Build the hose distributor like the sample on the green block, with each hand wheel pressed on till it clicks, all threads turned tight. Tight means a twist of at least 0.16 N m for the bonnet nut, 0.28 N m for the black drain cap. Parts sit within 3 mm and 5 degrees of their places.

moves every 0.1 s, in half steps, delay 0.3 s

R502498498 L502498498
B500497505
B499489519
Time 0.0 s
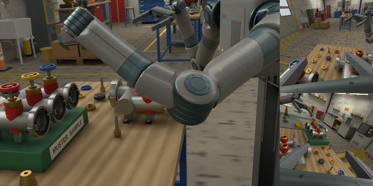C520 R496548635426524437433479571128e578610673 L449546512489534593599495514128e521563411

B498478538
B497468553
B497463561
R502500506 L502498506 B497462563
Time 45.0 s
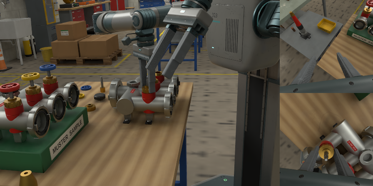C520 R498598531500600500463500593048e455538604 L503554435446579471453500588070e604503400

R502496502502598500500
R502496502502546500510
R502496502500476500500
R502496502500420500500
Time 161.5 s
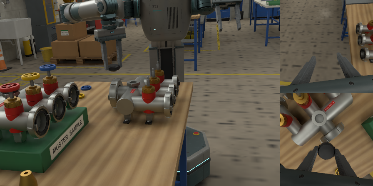C520 R463586580500600501417501445054e410528646 L593555594498579439400500504070e675502664

R557520453498454501500
R539526468
R522524483497488499500
R509518495
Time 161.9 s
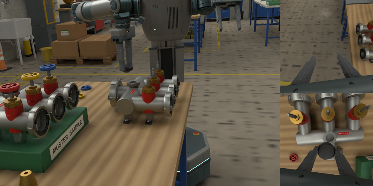C520 R477586568500600501459501409054e426528636 L593555594497579439400500504070e675502664

hold
hold
hold
hold
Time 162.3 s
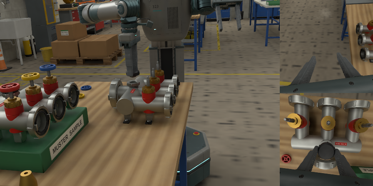C520 R483590564500600500470500405054e433530633 L593555594497579439400500504070e675502664

hold
hold
R495498504
hold
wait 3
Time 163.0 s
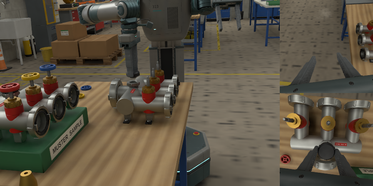C520 R483591564500600500470500405054e432530633 L593555594497579439400500504070e675502664

R500506504
R500514504
R498522505
R497522503
R499522503
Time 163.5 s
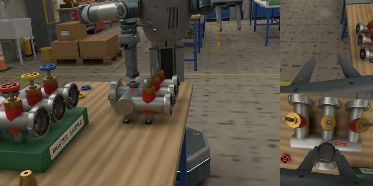C520 R482591564500600500470500405054e432530633 L593555594497579439400500504070e675502664

R499522503
R499520503
R499516503
hold
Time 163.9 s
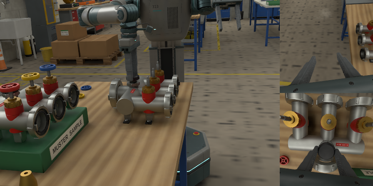C520 R482595564500600500470500405054e432532633 L593555594497579439400500504070e675502664

hold
R497504503503546501504e509498496
R497504503503590501500
R497504503501626502500
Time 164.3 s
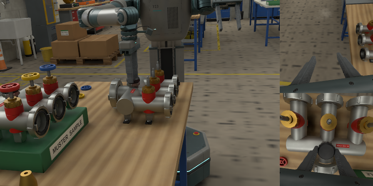C520 R482597564501600499470500405054e431534634 L593554594497579439400500504070e675502664

R497504503503638501500
R497504503502642499500
R497504503500642500500
R497504503500642500500
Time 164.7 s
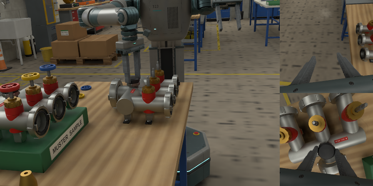C520 R482597564500600499429500429055e432533633 L593554594497579439400500504070e675502664

R497502503500642500500
R496502501500642500500
R496502501500640500500
R496502501500626500500
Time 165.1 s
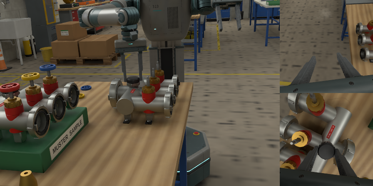C520 R482598564500600500400500503055e432534633 L593555594497579439400500504070e675502664

R494502502500612500500
R494502502500600500500
R495502504500592500500
R495500504500568500500
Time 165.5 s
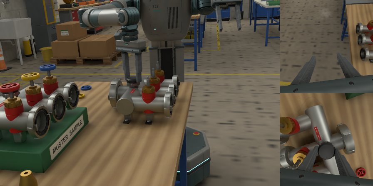C520 R483598564500600500429500570055e432534633 L593555594497579439400500504070e675502664

R497500503500540500500
hold
hold
hold
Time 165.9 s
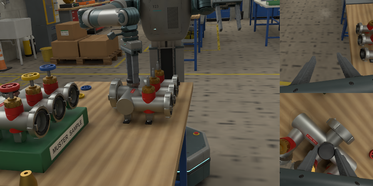C520 R483598564500600500464501593055e432534633 L593555594497579439400500504070e675502664

hold
R495498504500508500515
hold
hold
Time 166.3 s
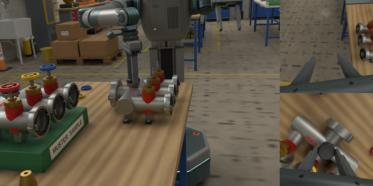C520 R483598564500600500469500595054e432535633 L593555594497579439400500504070e675502664

hold
hold
hold
hold
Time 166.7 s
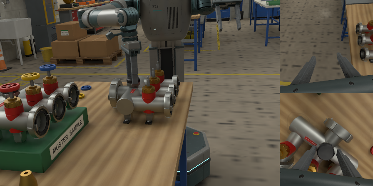C520 R482598564500600500471500596069e431535634 L593554594497579439400500504070e675502664

hold
R499480503
R495462504500500500512
R482446515499498503500
R462444529497496503500
R431456549494492507500
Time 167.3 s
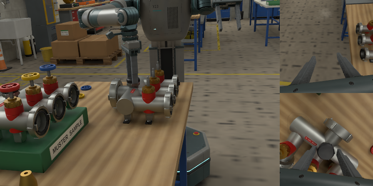C520 R482597564500600500472500596069e432534633 L593555594497579439400500504070e675502664

R403472566490488512500
R386492577487484518500
R379506582484482521500
R379518582483480523500e390498582
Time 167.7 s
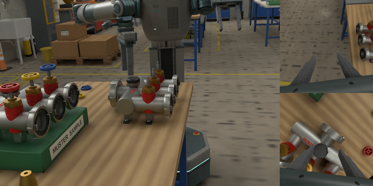C520 R475588569497600497469502595081e426530636 L594555594497579439400500504070e675502664

R380524579482478526500
R380530579485478527500
R382534578485478529500
R384540578485478529500
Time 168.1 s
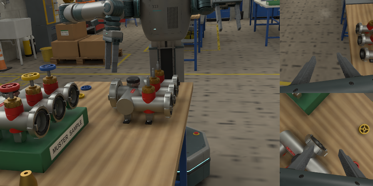C520 R455590582486598486459507591081e406529649 L593554594497579439400500504070e675502664

R386546577486478531500
R389552576486480531500
R393558574488480530500e439524593
R399566568488482530500
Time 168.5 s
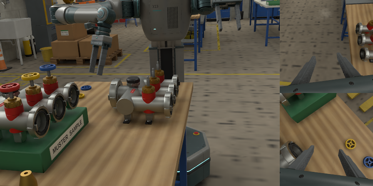C520 R436596594473593474446508584081e390531664 L593554594497579439400500504070e675502664

R408574562491484527500
R427578551492490520500
R446576539494492513500
R469562525496496508500
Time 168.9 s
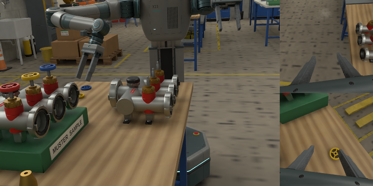C520 R418606606461584463436503577081e379535680 L593554594497579439400500504070e675502664

R484546514
R496526506
hold
hold
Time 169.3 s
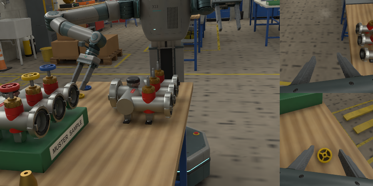C520 R409618612456580459432501574081e374541690 L593554594497579439400500504070e675502664

R501498502
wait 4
R503498501
hold
hold
R505510496500502500500
R506522493500504500500
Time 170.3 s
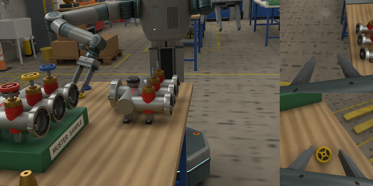C520 R408621612456580459433500574081e374543690 L593554594497579439400500504070e675502664

R506530493
R503530497e510508481
R501524502
R501516502
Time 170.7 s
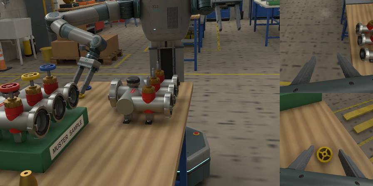C520 R409622612455580460433500574081e375543689 L593554594497579439400500504070e675502664

hold
R501504502
R501500502
R501500502500500500460
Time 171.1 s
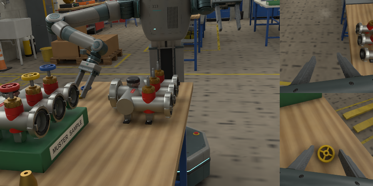C520 R409627611455580460434500575081e376545687 L593554594497579439400500504070e675502664

R501498502500500500460
R501498502500500500460
R501498502500500500460
R501498502500500500490
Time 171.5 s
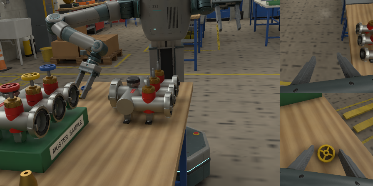C520 R409628611455580460434500575079e376545687 L593554594497579439400500504070e675502664

R501498502500500500490
R501498502500500500490
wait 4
R501480502
R506462498
R521438488500498500500
R545422477502494499500
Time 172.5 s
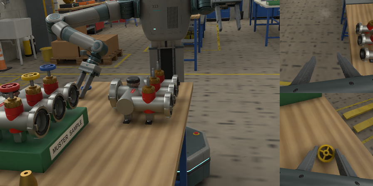C520 R409628611455580460434500575056e376545687 L593554594497579439400500504070e675502664

R570416463502486499500
R587414453504480499500e530462438
R597420446506474498500
R604424442505470496500
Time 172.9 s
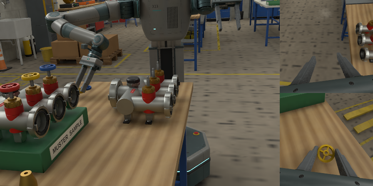C520 R414618609456580460432500574056e377542685 L593554594498579439400500504070e675502664

R606430441505466496500
R608434440503466497500
R610434440501464497500e550464434
R612438439501464497500e553466435
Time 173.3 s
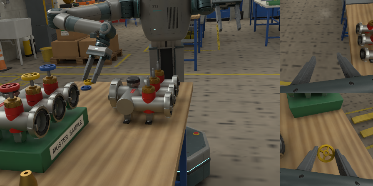C520 R430605599463582456422499563056e382536675 L593555594498579439400500504070e675502664

R614438438501464497500e555464437
R614444438499464498500e555468441
R615442436497464497500
R615444436497464497500
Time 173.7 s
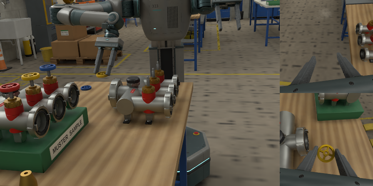C520 R448595589474583451411499546056e390531664 L593554594497579439400500504070e675501664

R615446436496464500500
R615450438496464500500
R617452437494466500500e568478449
R617456437492466501500
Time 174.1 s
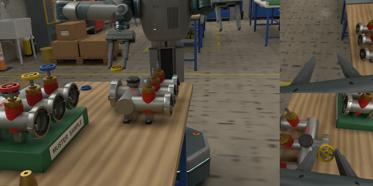C520 R467586578486583446404500526056e400526654 L593555594497579439400500504070e675502664

R615462438492472501500
R610472440494476500500
R596486447496484500500
R578500456496490500500
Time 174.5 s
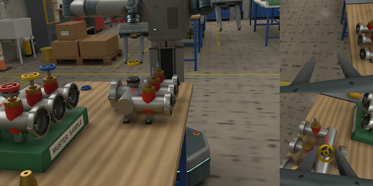C520 R487578567496582442400500507056e412522645 L593555594497579439400500504070e675502664

R552514472
R527520486
R509516496
R501508502
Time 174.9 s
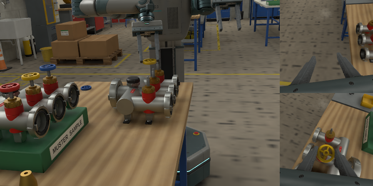C520 R502576558501580440400500498056e425521638 L593555594497579439400500504070e675502664

hold
hold
hold
hold
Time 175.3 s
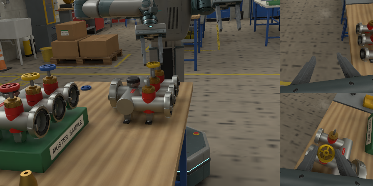C520 R505579557502580440400500497056e428524636 L593554594497579439400500504070e675502664

hold
R497498503e500494500
R495498504
hold
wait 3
